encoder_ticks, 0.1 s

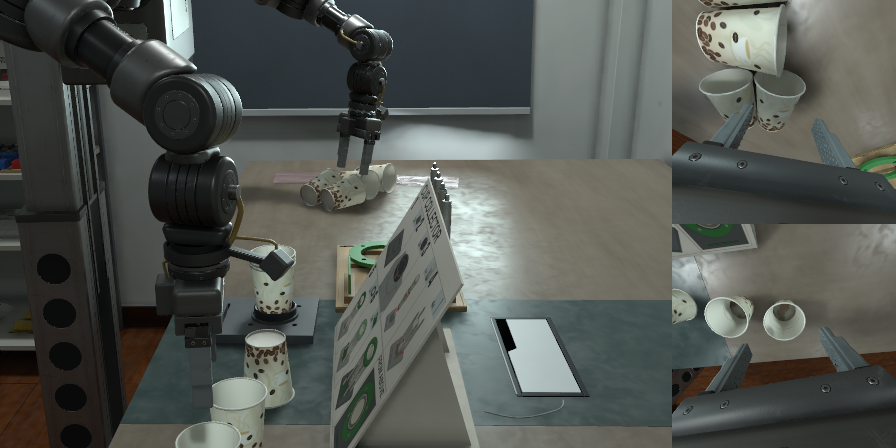R joints 74 95 -105 78 -60 7 -109, 238 -747 177, -1 0 -100, 6 -100 0, 90. L joints 74 46 -106 84 -66 4 -19, 466 371 102, -17 -12 -98, 56 -83 0, 78. Torso joints 845. Base. Camera 352 -1556 625, 4 94 -33, 100 -4 -1
2887,3131,854,2933,1361,2133,808,90,2893,2574,845,3004,1303,2088,1836,78,845,0,0,2048

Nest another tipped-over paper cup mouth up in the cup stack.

2888,3133,856,2935,1357,2132,807,90,2885,2574,835,2998,1319,2086,1834,78,844,0,0,2048
